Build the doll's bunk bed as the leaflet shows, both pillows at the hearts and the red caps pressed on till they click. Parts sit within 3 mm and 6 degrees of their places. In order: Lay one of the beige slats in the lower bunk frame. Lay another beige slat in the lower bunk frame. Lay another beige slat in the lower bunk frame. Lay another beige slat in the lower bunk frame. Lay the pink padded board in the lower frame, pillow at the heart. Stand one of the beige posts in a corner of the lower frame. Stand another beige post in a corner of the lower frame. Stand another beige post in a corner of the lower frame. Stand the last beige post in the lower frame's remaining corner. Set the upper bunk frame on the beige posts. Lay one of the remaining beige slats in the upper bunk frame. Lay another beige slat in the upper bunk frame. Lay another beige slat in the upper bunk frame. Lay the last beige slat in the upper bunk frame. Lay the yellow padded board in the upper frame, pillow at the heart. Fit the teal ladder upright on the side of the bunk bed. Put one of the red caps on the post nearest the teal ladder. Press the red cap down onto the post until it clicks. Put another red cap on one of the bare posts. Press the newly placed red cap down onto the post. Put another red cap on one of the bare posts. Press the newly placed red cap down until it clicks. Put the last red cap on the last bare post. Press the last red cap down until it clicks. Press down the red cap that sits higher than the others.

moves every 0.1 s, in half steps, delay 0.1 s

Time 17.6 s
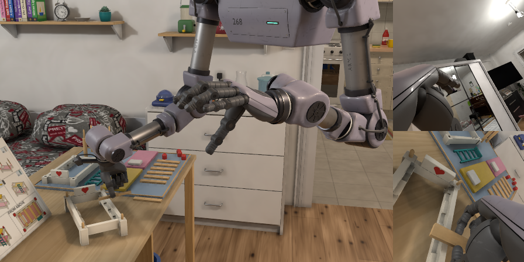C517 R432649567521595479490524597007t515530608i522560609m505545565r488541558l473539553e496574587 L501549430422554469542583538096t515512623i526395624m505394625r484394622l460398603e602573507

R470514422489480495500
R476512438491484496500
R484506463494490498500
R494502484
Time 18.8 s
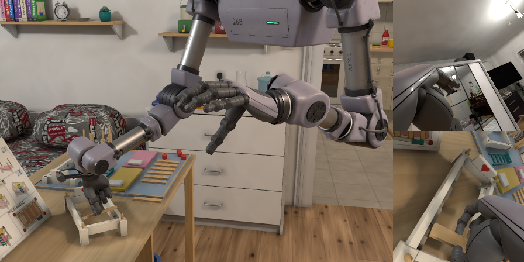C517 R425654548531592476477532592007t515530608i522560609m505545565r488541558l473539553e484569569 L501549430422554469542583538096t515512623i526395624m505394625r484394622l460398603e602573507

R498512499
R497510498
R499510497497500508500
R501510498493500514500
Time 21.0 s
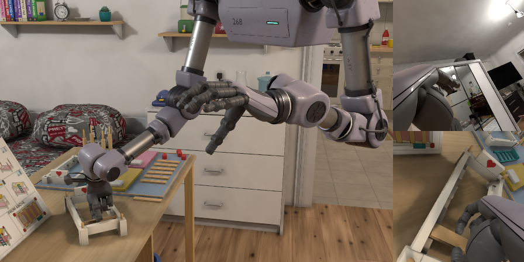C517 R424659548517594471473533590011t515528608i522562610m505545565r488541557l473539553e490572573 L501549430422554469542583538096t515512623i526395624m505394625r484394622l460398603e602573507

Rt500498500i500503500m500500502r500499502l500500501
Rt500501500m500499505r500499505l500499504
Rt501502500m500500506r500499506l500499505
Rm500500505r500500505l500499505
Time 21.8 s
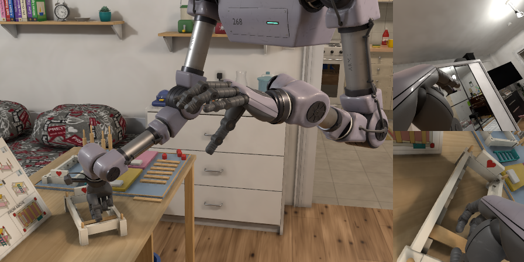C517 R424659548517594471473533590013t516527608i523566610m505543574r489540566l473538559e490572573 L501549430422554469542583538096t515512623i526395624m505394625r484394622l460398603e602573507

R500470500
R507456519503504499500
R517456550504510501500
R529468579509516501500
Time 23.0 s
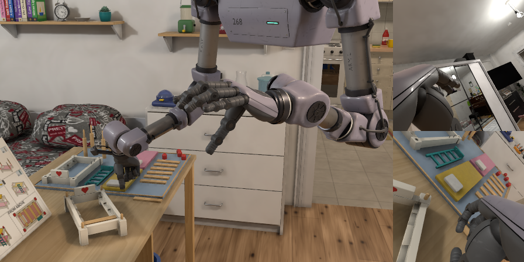C517 R440650594506598484504516599013t516527608i523566610m505543574r489540566l473538559e506572609 L501549430422554469542583538096t515512623i526395624m505394625r484394622l460398603e603573507

R534514593511520502500
R533518592511520502500
R534522593512520501500
R533522592512520501500
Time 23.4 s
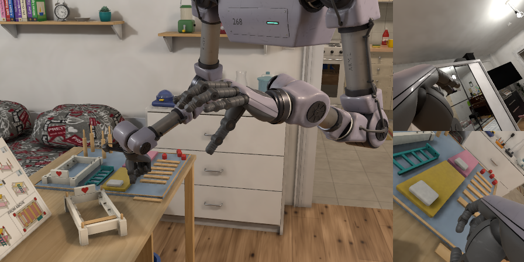C517 R445653611503599490516510598013t516527608i523566610m505543574r489540566l473538559e508569619 L501549430422554469542583538096t515512623i526395624m505394625r484394622l460398603e602573507

R532522589511520502500
R531522588509518501500
R531522588509518501500
R527518578509516501500
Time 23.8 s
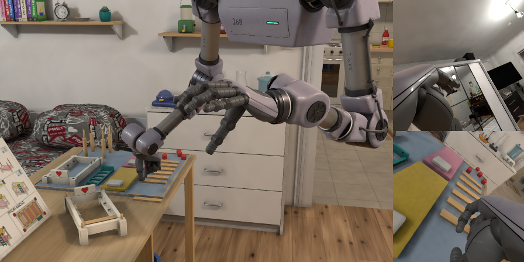C517 R452659632501600497531502595013t516527608i523566610m505543574r489540566l473538559e509564629 L501549430422554469542583538096t515512623i526395624m505394625r484394622l460398603e602573507

R522514558507512500500
R514510536504508501500
R507506519
R502502504502502501500
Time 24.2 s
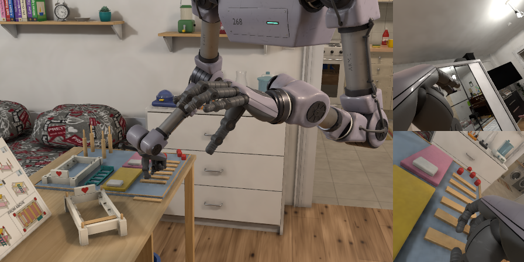C517 R455661641500600500537499593013t516527608i523566610m505543574r489540566l473538559e508563632 L501549430422554469542583538096t515512623i526395624m505394625r484394622l460398603e602573507

hold
hold
R499516497t500498500i500502500
R499530497501500498500
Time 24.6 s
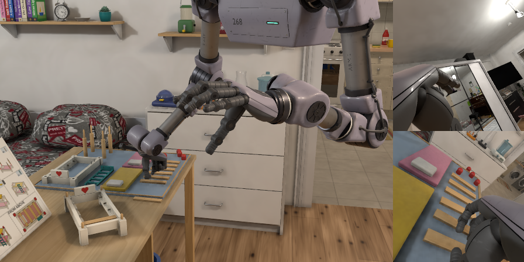C517 R455661641500600501538499593013t516527608i523566610m505543574r489540566l473538559e509563632 L501549430422554469542583538096t515512623i526395624m505394625r484394622l460398603e602573507

R500530493i500501500
R500516493
R499508494
R497506493
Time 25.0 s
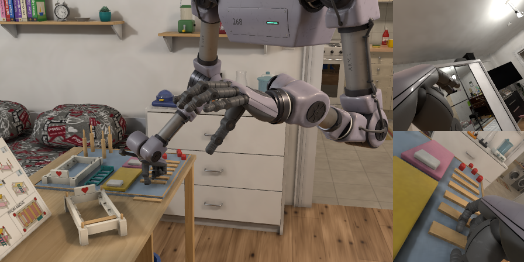C517 R455666640501600501538498593015t516525608i523568610m505543574r489540566l473538559e507566626 L501549430422554469542583538096t515512623i526395624m505394625r484394622l460398603e602573507

R497508493
R501508496
R501506498
hold
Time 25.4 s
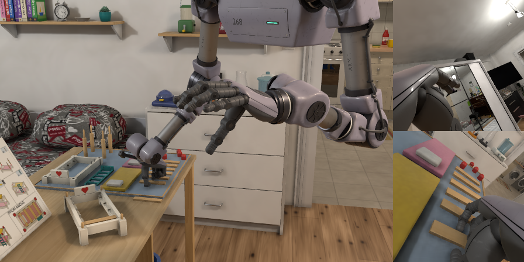C517 R455668639501600502538498593015t516525608i523567610m505543574r489540566l473538559e506567625 L501549430422554469542583538096t515512623i526395624m505394625r484394622l460398603e602573507

hold
Rt500502500i500498500
Rt500505500i500495500
hold
Ri500495500
Ri500495500
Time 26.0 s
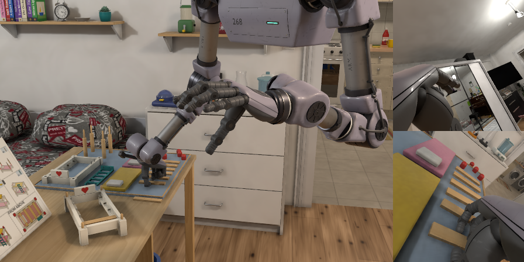C517 R455668639501600502538498593009t516529608i522563609m505543574r489540566l473538559e506567625 L501549430422554469542583538096t515512623i526395624m505394625r484394622l460398603e602573507

Ri500495500
Rt500499500i500499499
Rt500502499i500498498m500500497r500500497l500500498
hold
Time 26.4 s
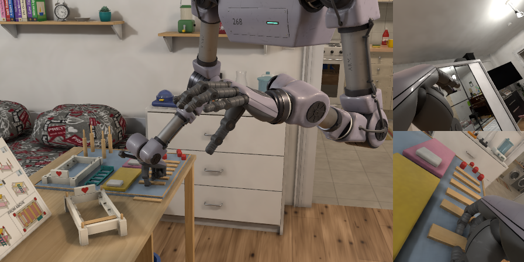C517 R455668639501600502538498593008t516529608i522561609m505543574r489540566l473538559e506567625 L501549430422554469542583538096t515512623i526395624m505394625r484394622l460398603e602573507

Rt500504499i499496499m500500497r500500497l500500497
Rm500500497r500500497
Rm500500497l500500498
Ri500496499m500500497r500500497l500500498
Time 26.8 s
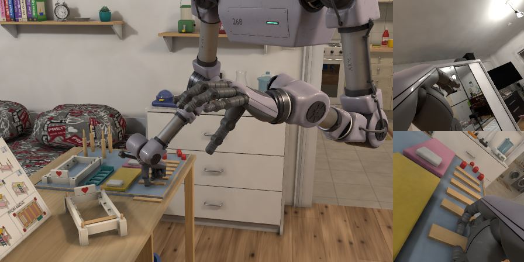C517 R455668639501600502538498593007t515530607i522560609m505543569r489540561l473538556e506567625 L501549430422554469542583538096t515512623i526395624m505394625r484394622l460398603e602573507

R500498500t501504499m500500497r500501497l500500498
R500490500
R499480497m500501498l500501498
R496466492500498500500m500501498r500501499
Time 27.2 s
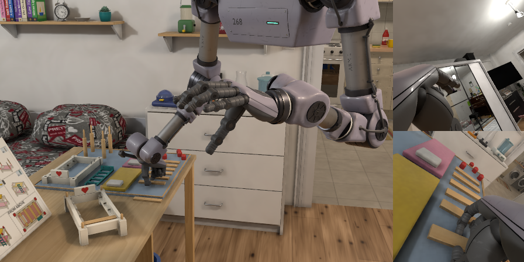C517 R455666639501600502538498593007t515530608i522560610m505544566r488541558l473538554e507566626 L501549430422554469542583538096t515512623i526395624m505394625r484394622l460398603e602573507

R490460479498496499500
R476460450495490497500
R461466421490484493500l500501499
R453470404488480492500
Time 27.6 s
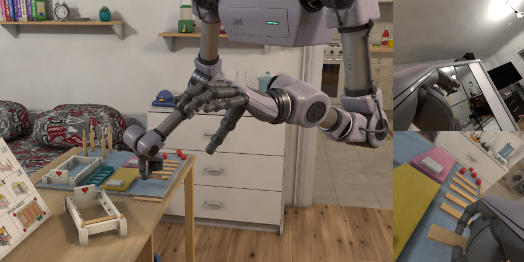C517 R451658629503600498531501595008t515530608i522560610m505544564r488542558l473539553e507566627 L501549430422554469542583538096t515512623i526395624m505394625r484394622l460398603e602573507

R453470401490478493500
R454470402491478492500
R453472401489478491500
R450476402488478492500
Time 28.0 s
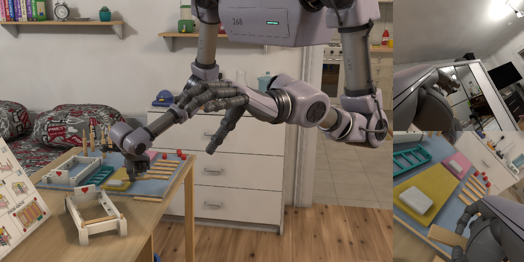C517 R441651608510599492516506598008t515530608i522560610m505544564r488542558l472539552e503570616 L501549430422554469542583538096t515512623i526395624m505394625r484394622l460398603e602573507

R451482400490478493500
R452488399490478493500
R452496396488478492500
R449504399488478492500
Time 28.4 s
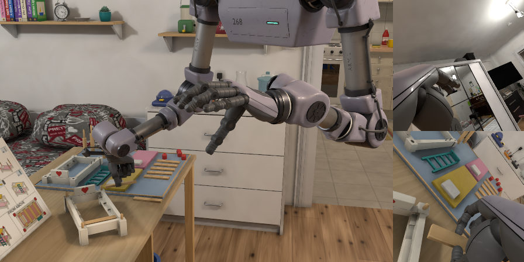C517 R432649587517598486501514599008t515530608i522560610m505544564r488542558l472539552e495573599 L501549430422554469542583538096t515512623i526395624m505394625r484394622l460398603e602573507

R452508403490478493500
R455512405490480493500
R457514409490480493500
R465512426491484496500
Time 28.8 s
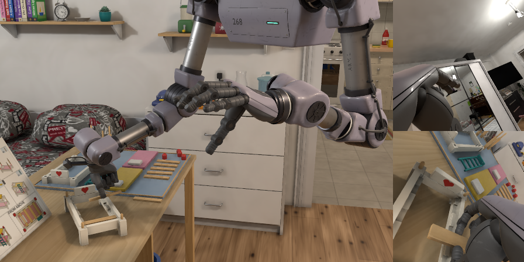C517 R424651569524596483489520597008t515530608i522560610m505544564r488542558l472539552e488572586 L501549430422554469542583538096t515512623i526395624m505394625r484394622l460398603e602573507

R473510446494488498500
R487506472
R495502489
R500500500500500500500
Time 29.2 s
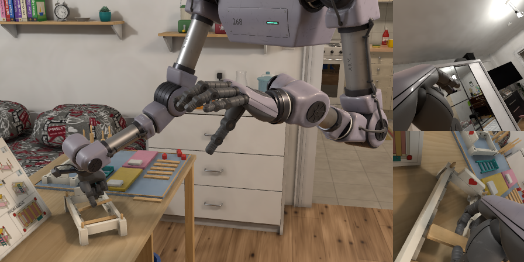C517 R420652559527595482482524595008t515530608i522560610m505544564r488542558l472539552e481569574 L501549430422554469542583538096t515512623i526395624m505394625r484394622l460398603e602573507

hold
R498500499
R499508502502500501500
R498516503504498501500
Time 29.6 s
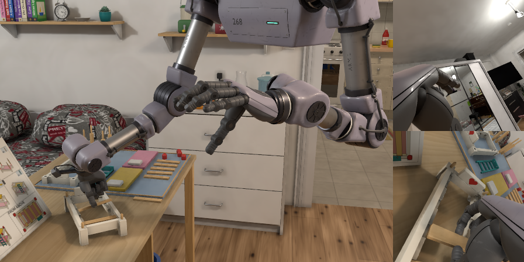C517 R419653560527595482482523596008t515530608i522560610m505544564r488542558l472539552e481569574 L501549430422554469542583538096t515512623i526395624m505394625r484394622l460398603e602573507

R499518502504498501500
R497514498
R497512498
R497512498
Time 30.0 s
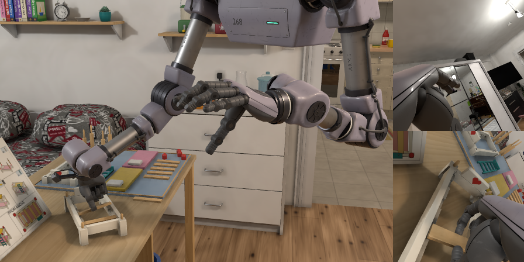C517 R419656560527595484481521596008t515530608i522560610m505544564r488542558l472539552e479568571 L501549430422554469542583538096t515512623i526395624m505394625r484394622l460398603e602573507

R498512499497500508500
R500510500493500514500
R505510503491500518500
R505510503489500519500
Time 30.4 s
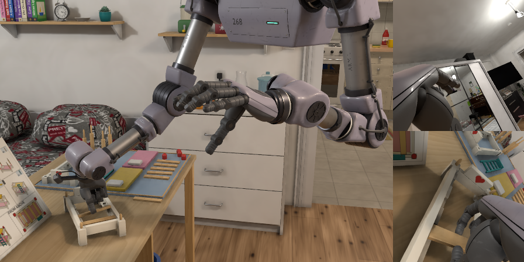C517 R419658559521596481480523595008t515530608i522560610m505544564r488542558l472539552e481569573 L501549430422554469542583538096t515512623i526395624m505394625r484394622l460398603e602573507

R502506504494502513500
R500504507498502506500
R497502505508500506500
R499502502516500508500t501504499i500495497
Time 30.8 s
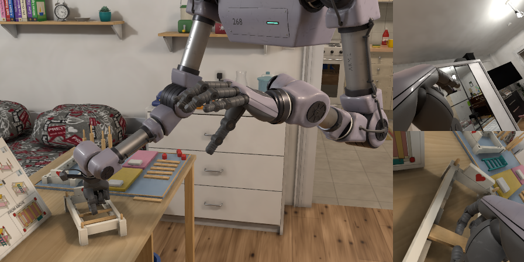C517 R418659561512597479478523595008t515530608i522560610m505544564r488542558l472539552e486571576 L501549430422554469542583538096t515512623i526395624m505394625r484394622l460398603e602573507

R502504497518500509500
R502504497518500509500
R502502497513500506500
hold
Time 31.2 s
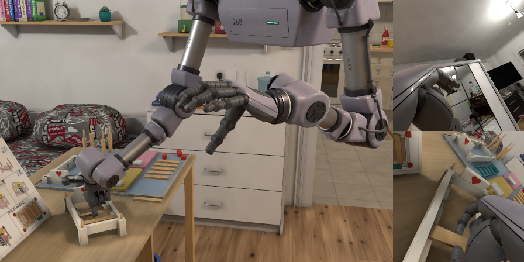C517 R419660561507599490477511597008t515530608i522560609m505544564r488542558l472539552e486570572 L501549430422554469542583538096t515512623i526395624m505394625r484394622l460398603e602573507

hold
hold
Rt501502500i500498499
Rt500499500i500499500
Ri500501500
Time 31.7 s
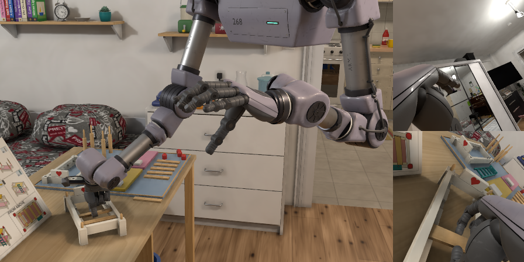C517 R418660560506599491477510597008t515529608i522560609m505544564r488542558l472539552e486570571 L501549430422554469542583538096t515512623i526395624m505394625r484394622l460398603e602573507

hold
Rt500499500i500501500
Ri500501500
Rt500495500i500506500m500500501
